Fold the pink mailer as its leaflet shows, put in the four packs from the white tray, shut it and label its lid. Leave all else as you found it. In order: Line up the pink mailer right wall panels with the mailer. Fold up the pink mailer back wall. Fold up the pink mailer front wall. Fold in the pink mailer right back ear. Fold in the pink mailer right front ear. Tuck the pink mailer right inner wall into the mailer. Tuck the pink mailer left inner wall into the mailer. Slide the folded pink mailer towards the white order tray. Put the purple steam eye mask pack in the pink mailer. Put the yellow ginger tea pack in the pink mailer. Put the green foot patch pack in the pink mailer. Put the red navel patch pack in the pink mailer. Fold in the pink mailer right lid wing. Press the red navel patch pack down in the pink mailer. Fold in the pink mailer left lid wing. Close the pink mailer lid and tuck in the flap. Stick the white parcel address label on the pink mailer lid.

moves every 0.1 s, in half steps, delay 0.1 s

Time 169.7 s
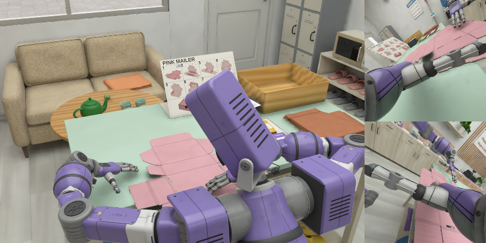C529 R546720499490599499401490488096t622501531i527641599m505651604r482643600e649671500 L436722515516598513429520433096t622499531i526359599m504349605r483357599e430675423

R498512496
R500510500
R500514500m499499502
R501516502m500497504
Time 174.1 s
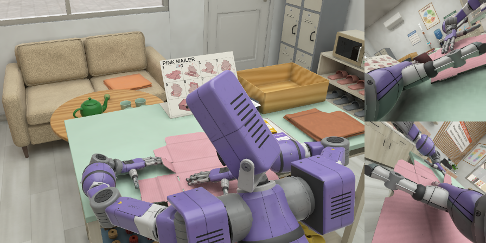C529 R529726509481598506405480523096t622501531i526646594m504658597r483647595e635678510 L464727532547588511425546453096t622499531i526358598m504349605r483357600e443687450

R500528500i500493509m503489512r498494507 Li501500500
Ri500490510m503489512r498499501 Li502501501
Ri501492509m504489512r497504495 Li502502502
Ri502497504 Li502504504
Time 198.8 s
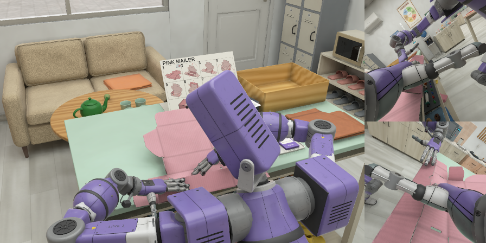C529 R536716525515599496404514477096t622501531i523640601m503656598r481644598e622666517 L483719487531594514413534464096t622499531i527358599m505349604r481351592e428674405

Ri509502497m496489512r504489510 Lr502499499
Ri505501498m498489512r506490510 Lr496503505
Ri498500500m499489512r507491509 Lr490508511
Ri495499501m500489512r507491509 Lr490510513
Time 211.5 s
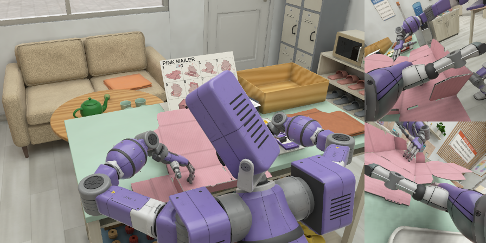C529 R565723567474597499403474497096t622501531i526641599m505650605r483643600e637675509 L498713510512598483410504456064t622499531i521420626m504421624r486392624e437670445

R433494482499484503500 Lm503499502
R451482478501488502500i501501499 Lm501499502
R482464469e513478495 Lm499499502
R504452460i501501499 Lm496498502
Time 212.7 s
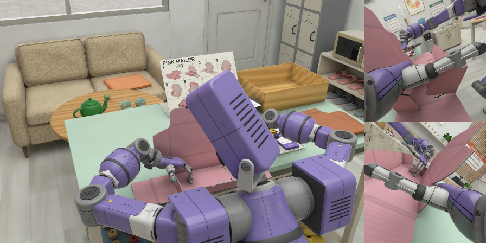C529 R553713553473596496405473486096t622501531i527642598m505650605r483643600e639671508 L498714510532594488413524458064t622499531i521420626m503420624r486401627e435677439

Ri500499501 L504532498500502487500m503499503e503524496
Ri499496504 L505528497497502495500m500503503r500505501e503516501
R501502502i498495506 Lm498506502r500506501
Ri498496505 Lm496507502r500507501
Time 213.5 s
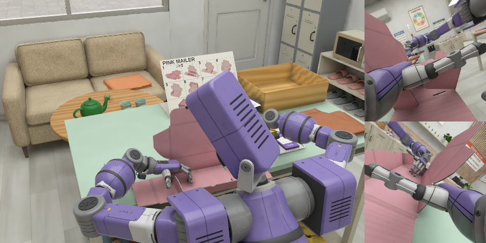C529 R554713553473596496405473486096t622501531i525638604m505650605r483643600e639672508 L499716510546589494418540460063t622499531i521420626m504422623r486409628e435683436

R498502505i502503496
Ri502503496
R498504505i503504495
Ri502503496
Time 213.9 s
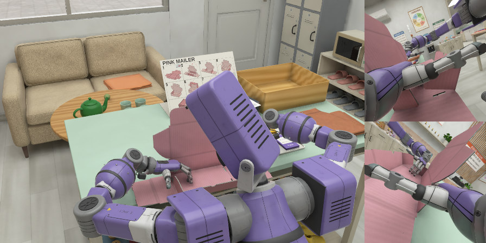C529 R553713553473596496405473486096t622501531i526642599m505650605r483643600e638672509 L499716510546588494418541461063t622499531i521420626m503423623r486411628e435683436

Ri501500499
Ri499497503
R509502504500502500500i498495506
R527504509500506500500i497495506
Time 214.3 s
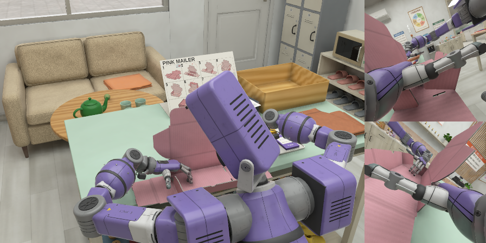C529 R554713554473596496405473486096t622501531i527643597m505650605r483643600e638672509 L499716510547588494417541461063t622499531i521420626m503423623r486411628e435683436

R555506517499512498500
R582510526500518496500i500501500e542490468
R598510525500522496500i501502498
R595508515499522494500i501502497
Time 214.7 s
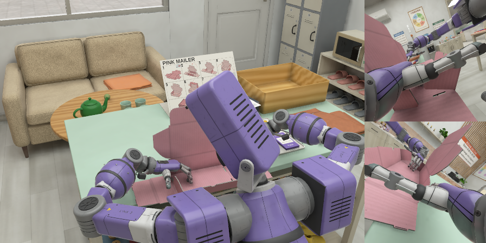C529 R567715557474597499403474496096t622501531i525640601m505650605r483643600e644671504 L499716510546588494417541461062t622499531i521420626m503423624r486411628e435683436

R557506494500516491500i501503497
R502500468499510489500
R472500449500490491500 L497530499
R477502440501466497500i500503497
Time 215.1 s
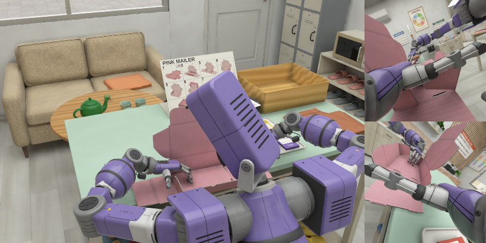C529 R575715554480598501402480506096t622501531i526642599m505650605r483643600e652670497 L499716510547588494417541461062t622499531i521420626m503423624r486411628e435683436

R476506434500454500500i501504495
R465510430497456499500i502504495
R448512432497468499500i505503495e488496513
R441512440500484500500i505503495e491498509
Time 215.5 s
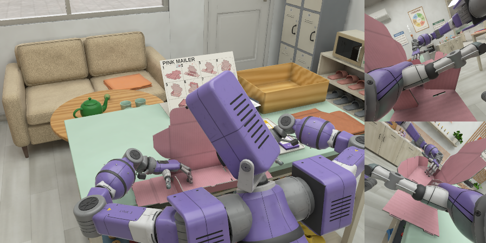C529 R570716539482598495405481477096t622501531i527646594m504650605r483643600e652670498 L499716510547588494418541461062t622499531i521420626m503423624r486411628e435683436

R434512462500496500500i501500500m500502498e480502519
R429514493i498500500m500502497
R438512511i497499501m500501499r500501499
R462506514i498499501r499501498
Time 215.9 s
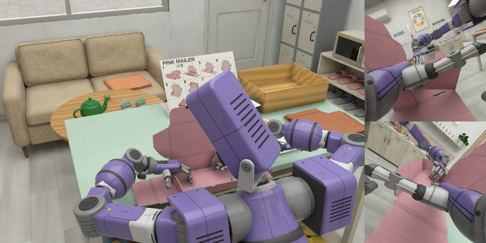C529 R556718533482598495405481473096t622501531i528645596m504651604r483642600e647670502 L499716510547588494418541461063t622499531i521420626m503423624r486411628e435683436

R485502510m500499501r499501498
Rr498501498
R502494504
R507484501r498500501
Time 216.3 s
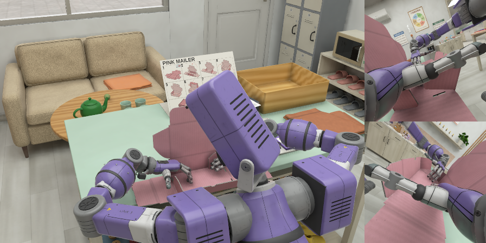C529 R553719534482598495406481473096t622501531i526642599m504651604r483643599e644671505 L499716510546588494417541461062t622499531i521420626m503423624r486411628e435683436

R516458496r499497504
R527430491r500496505
R546426490r501497504
R568444493498502501500r501500500
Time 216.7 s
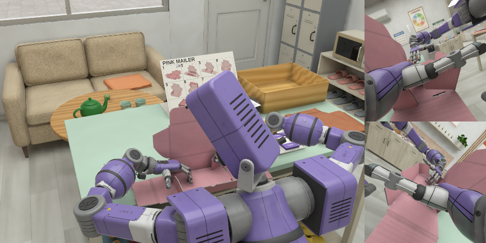C529 R557708532481598495406481473096t622501531i526642599m504651604r482640603e647669502 L499716510547588494417541461062t622499531i521420626m503423624r486411628e435683436

R589466495498506501500r501502498
R602480498498506501500r500504495
R607490495498506501500r500505495
R601494492498506501500r499504495
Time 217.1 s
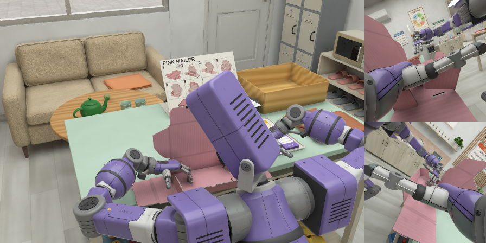C529 R577700531480598496405480477096t622501531i526642599m504651604r483641603e657667491 L499716510546588494417541461062t622499531i521420626m503423624r486411628e435683436

R591508472496504502500r499504495
R571526444497500504500r500501498
R554540426498496505500r500499501e540500410
R550544417496496506500e535504404
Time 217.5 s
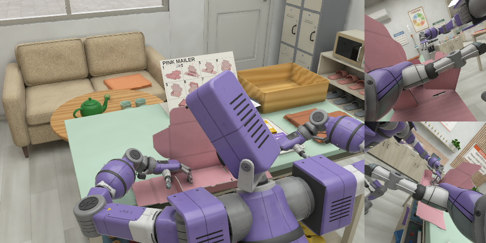C529 R595703522477597496405477479096t622501531i526642599m504651604r483644598e667665475 L499716510547588494417541461062t622499531i521420626m503423624r486411628e435683436

R538552420496496509500
R524564427496498511500
R503576440495498512500
R486586451496498513500
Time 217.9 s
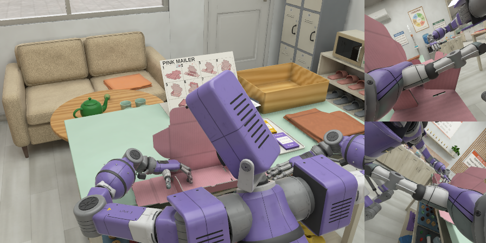C529 R601715505470595493407470478096t622501531i526642599m504651604r483643600e672666457 L499716510547588494417541461062t622499531i521420626m503423624r486411628e435683436

R466568463496500511500
R449534474498500505500
R438510480
R435498486499500498500
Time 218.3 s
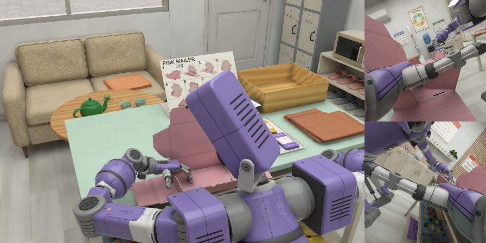C529 R593726497464593491410463478096t622501531i526642599m504651604r483643600e673666455 L499716510546588494417541461063t622499531i521420626m503423624r486411628e435683436

R431494488501500497500
R432492485
R433490487
R437488491499500498500
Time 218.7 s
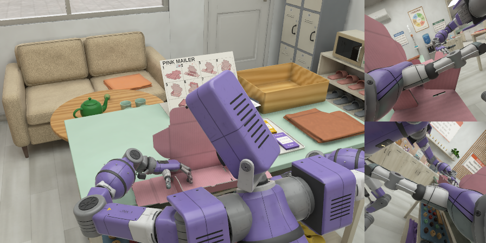C529 R579725494466594492409465478096t622501531i526642599m504651604r482643600e671666462 L499716510546588494417541461063t622499531i521420626m503423624r486411628e435683436

R452478506
R469462527
R482460540
R485468546
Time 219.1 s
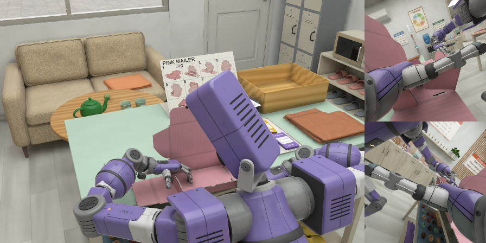C529 R571719496467594491409466478096t622501531i526642599m504651604r483643600e669667470 L499716510546588494417541461062t622499531i521420626m503423624r486411628e435683436

R488482538
Rr500500499
R497498508r499502497
Rr498503496
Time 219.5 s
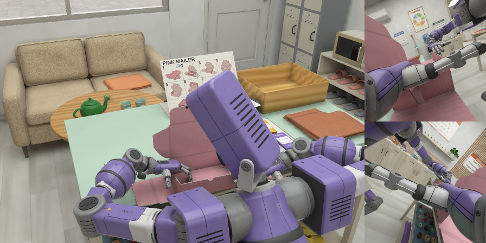C529 R569715502467594491409466477096t622501531i526642599m504651604r483642601e667667475 L499716510546588494417541461062t622499531i521420626m503423624r486411628e435683436

Rr498503496
R499502503r497502498
Rr498500500 Lt497506518m502495503
Rr498498503 Lt496501527m504493503
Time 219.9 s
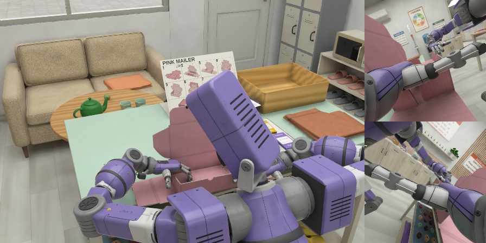C529 R569715502467594492409466477096t622501531i526642599m504651604r482645597e667667475 L499716510546588494417541461063t622499532i521420626m503423624r486411628e435683436

Rr499496505 Lt495492528m505492502
Rr500496505 Lt493490522
Rr500495505 Lt493493519m500495502
Rr501497503 Lt492493514m497501501
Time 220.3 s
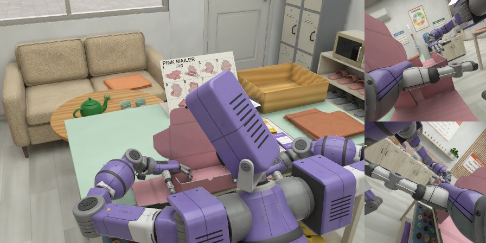C529 R569715502467594492409465477096t622501531i526643598m504651604r482641602e667667475 L498716510546589495417540460059t615492567i521420626m508415626r487408627e435683436

Rr501500500 Lt495494508m496504500
Rr501504495 Lm496509498
Rr500505493 Lm496512498
Rr499505493 Lm496514497
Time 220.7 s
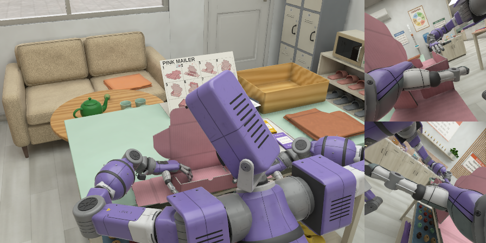C529 R569715502467594492409466478096t622501531i526643598m504651604r484641601e667667475 L498716510546589495418540460053t609486577i521420626m504415626r487409627e435683436

Rr498506493 Lm497514497
Rr497502498 Lm499513497
Rr496497504 Lm501512498
Lt498495502m504502502
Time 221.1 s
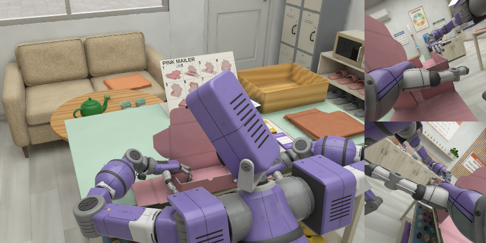C529 R569715502467594491409466478096t622501531i526643598m504651604r483646595e667667475 L498716510546589495418541460051t609486577i521420626m501419624r487410627e435683436

Rr497496505 Lt494484505m505503503
Rr498496505 Lm505506503
Rr500496505 Lt496489503m504507503
Rr502496504 Lm502508502
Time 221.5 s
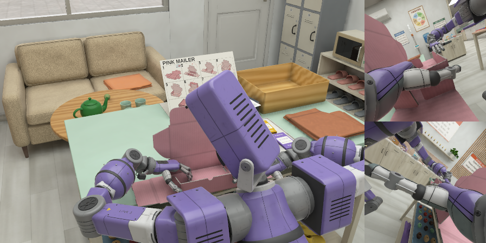C529 R569715502466594492409465477096t622501531i526643598m504651604r481642601e667667475 L498716511546589495418540460038t604471582i521420626m506418626r488410628e435683436

Rr503499501 Lm499509501
Rr503502497 Lt498498500m496510499
Rr501503496
Rr499503497
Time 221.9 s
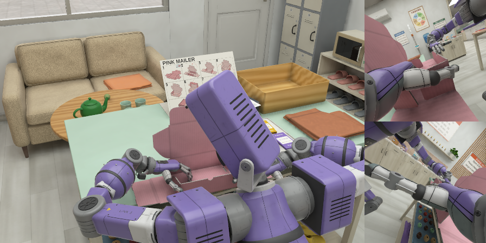C529 R569715502467594491409465478096t622501531i526643598m504651604r484641602e667667475 L498716510546588495418541460036t603470582i521420626m506418626r486411628e435683436

Lt499499501m498502498
Lt499499501m497503498
Lm496503498
Lm497506498
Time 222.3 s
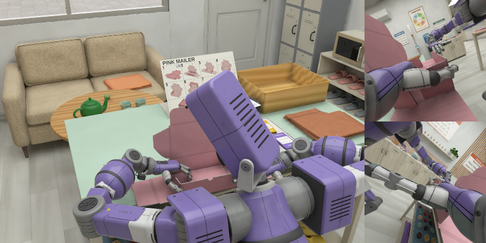C529 R569715502467594491409466478096t622501531i526643598m504651604r483643600e667667475 L498716510546589495418541460035t602469582i521420626m503417625r486409627e435683436

R504502503 Lt498500502m499508499
R519502506502500499500 Lm501510500
R539502512
R569504517501500497500 Lt499499501m502502502
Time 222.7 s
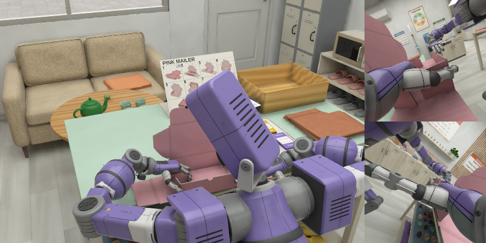C529 R571715502467594492409466477096t622501531i526643598m504651604r483643600e667667474 L498716510546589495418541460036t601470583i521420626m502418624r486410627e435683436

R594506522500500496500e519500448 Lt499498500m504502502
R604504524500500496500e517502445 Lm505504503
R596502526501498493500e509502464 Lm505506503
R548500525503494483500 Lm502507502
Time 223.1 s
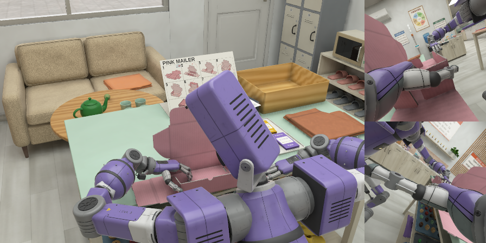C529 R591716507469595493408468477096t622501531i526643598m504651604r483643600e671666464 L498716510546589495418540460036t601470582i521420626m506418626r487410628e435683436

R497496526505492475500 Lt500498500m499508501
R459496530504496480500
R444498539
R439502553
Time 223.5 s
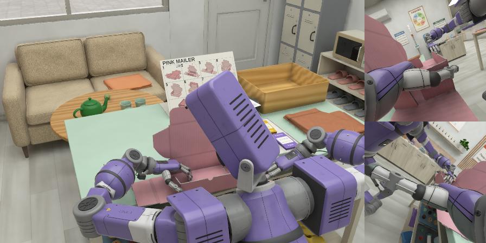C529 R590715512481598494406481473096t622501531i526643598m504651604r483643600e669666469 L498716510546589495418541460036t602470582i521420626m507418626r486410628e435683436

R438504560r499500499 Lm496502498
R430504557r497502496 Lm495503498
R426504548r495503496 Lm495503498
R419508534r496502497 Lm496506498
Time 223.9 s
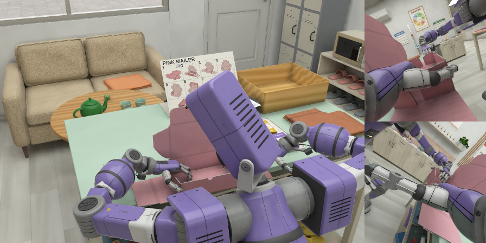C529 R576716523481598494406481473096t622501531i526643598m505650605r482643598e662668485 L498716510546589495418540460035t602469582i521420626m503418625r486410627e435683436

R418512515i500501499m498501499r500499502e456502556 Lm498507499
R428514485m498500500r502497504e471498535 Lt499500501m500509500
R444516463i501503496m499501500r498495506
R469512464i502504495m501500500r498493507 Lm503501502
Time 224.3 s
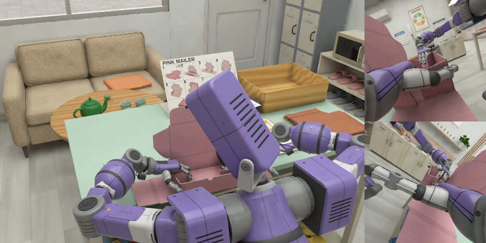C529 R561718523481598495406481473096t622501531i526644597m503650605r483644599e653669496 L498716510546589495418541460035t602469582i521420626m501419624r486410627e435683436

R488506481i503504495m501500500r499498502 Lm505502503
R497504495i503503495r500501499 Lm505504503
R500500500i503502496r501503497 Lm505507503
R503488505i502503496 Lm502508502
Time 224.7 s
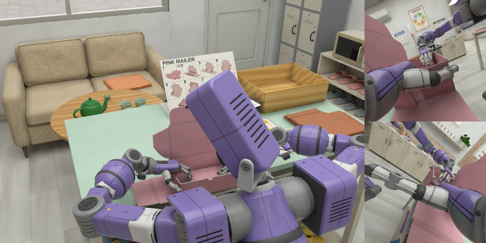C529 R558719519481598495406481473096t622501531i528646593m504651605r482641602e653669497 L498716510546589495418540460036t602470582i521420626m506418626r487410628e435683436

R505470511i500504495 Lt498499502m500509501
R513442521i499504495r500501499
R522422527i497500499
R547432523500502500500i497495506
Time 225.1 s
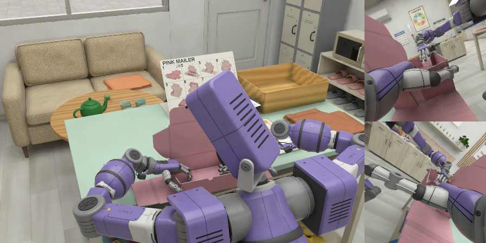C529 R560710522481598495406481473096t622501531i528650589m504651605r483643600e653668496 L498716510546589495418541460036t601470583i521420626m507418626r487411628e435683436

R573458517499504503500i499496505
R597480510498506505500
R608492506498506505500i502502498
R609500499498506505500
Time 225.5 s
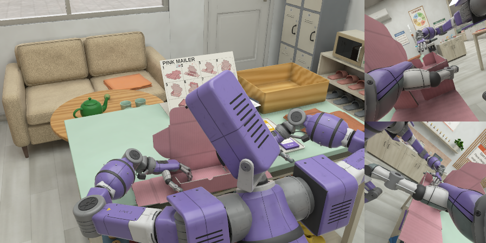C529 R576701525478597495405478476096t622501531i526642598m504651605r483643600e660666488 L498716510546588495418541460036t601470583i521420626m507418626r486411628e435683436

R608510493498506505500i501502498
R597530478496506506500i500500499e535504422
R589548464496506509500i500499501e531506419
R583556456496504509500i500497503e525508420
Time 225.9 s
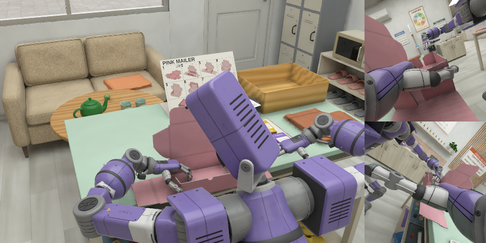C529 R598705521473596495406472481096t622501531i527644597m504651605r483643600e668666471 L498716510546588495418541460036t601470583i521420626m507418626r486411628e435683436

R579554458497502508500e518502428
R565546465498502505500
R543530478498502505500
R522516491
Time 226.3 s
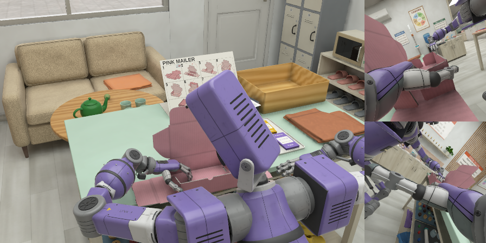C529 R613715513467594495407466483096t622501531i527641599m504651605r483643600e672667456 L498716510546588495418541460036t601470583i521420626m507418626r486411628e435683436

hold
hold
hold
L500530496
L496532493
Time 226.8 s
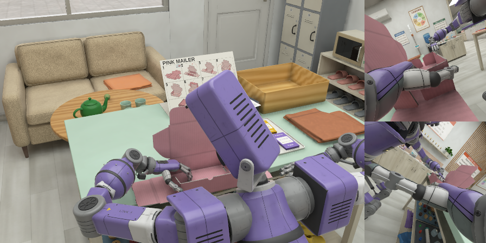C529 R615716512466594494408465484096t622501531i527641599m504651605r483643600e673667454 L498716510546588495418541460036t601470583i521420626m507418626r486411628e435683436

L492534493
L489534492t500498500m497502499
Lt500498499m495504498
L495532494m495507498
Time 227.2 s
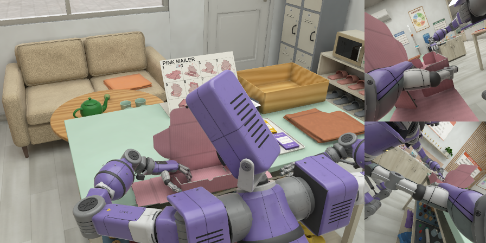C529 R615716512466594494408465484096t622501531i527641599m504651605r483643600e673667454 L497716510546589495418541460037t601469583i521420626m506413626r486407627e435683436

Lt501499499m496513498
Lt501499499m496514498
hold
hold
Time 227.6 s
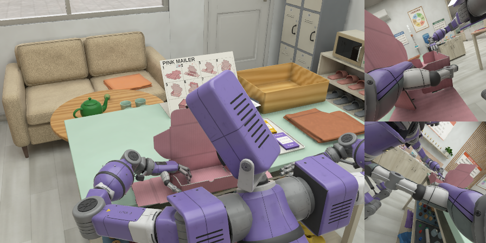C529 R615716512466594494408465484096t622501531i527641599m504651605r483643600e673667454 L497716509546589495417541461037t602468582i521420626m502413625r485406627e435683435

hold
L497532499
L499534503
L500536504
L501536506
hold
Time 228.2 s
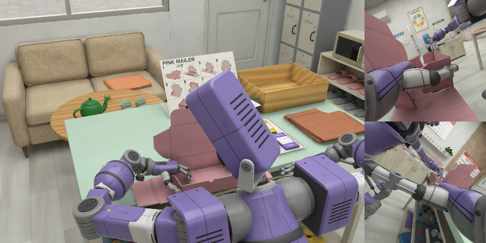C529 R614716512466594494408466484096t622501531i527641599m504651605r483643600e673667454 L497716510546588496418541461037t603469581i521420626m502415624r486408627e435683436

Lt499499502
L499536503t498499503
Lt497499503
Lt497499504
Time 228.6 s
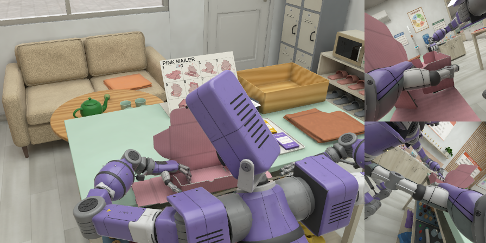C529 R615716512466594494408466484096t622501531i527641599m504651605r483643600e673667454 L497716510546588496418541462037t603470582i521420626m501416624r487409627e435683436

hold
Lt497499503
R488502499
R472502494499498498500
R447502484499494498500
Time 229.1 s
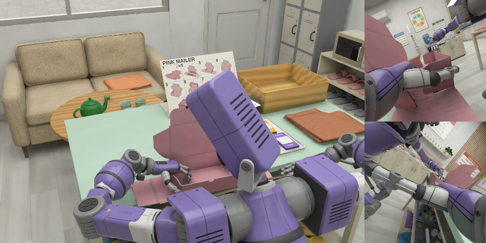C529 R614716512466594494408465484096t622501531i527641599m504651605r483643600e673667454 L497716510546589496417541462038t602471584i521420626m501416624r487409627e435683436

R419502473501492497500
R406502469501492497500
R402502471500494500500
R404502474
